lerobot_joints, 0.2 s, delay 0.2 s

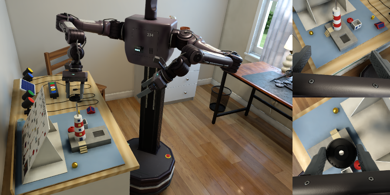R joints 106 48 -101 100 -68 -3 -57, 584 -186 300, 38 13 -91, 34 -94 0, 55. L joints 68 66 -54 112 -62 23 -118, 491 129 364, 17 -75 -63, -98 -19 -4, 110. Torso joints 809. Base. Camera 1403 462 879, -82 -28 -50, -35 94 5
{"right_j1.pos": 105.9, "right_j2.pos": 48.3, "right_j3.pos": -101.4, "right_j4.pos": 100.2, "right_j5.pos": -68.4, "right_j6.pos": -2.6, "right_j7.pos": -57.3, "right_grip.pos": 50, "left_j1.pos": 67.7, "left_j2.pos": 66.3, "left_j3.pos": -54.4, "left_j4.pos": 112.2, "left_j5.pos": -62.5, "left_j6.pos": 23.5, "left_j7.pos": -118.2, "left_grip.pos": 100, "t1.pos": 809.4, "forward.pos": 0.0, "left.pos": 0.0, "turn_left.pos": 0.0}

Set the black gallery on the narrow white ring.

{"right_j1.pos": 104.0, "right_j2.pos": 47.0, "right_j3.pos": -101.8, "right_j4.pos": 98.6, "right_j5.pos": -66.1, "right_j6.pos": -2.6, "right_j7.pos": -59.9, "right_grip.pos": 45, "left_j1.pos": 67.6, "left_j2.pos": 66.4, "left_j3.pos": -54.4, "left_j4.pos": 112.3, "left_j5.pos": -62.4, "left_j6.pos": 23.5, "left_j7.pos": -118.2, "left_grip.pos": 100, "t1.pos": 809.4, "forward.pos": 0.0, "left.pos": 0.1, "turn_left.pos": 0.0}
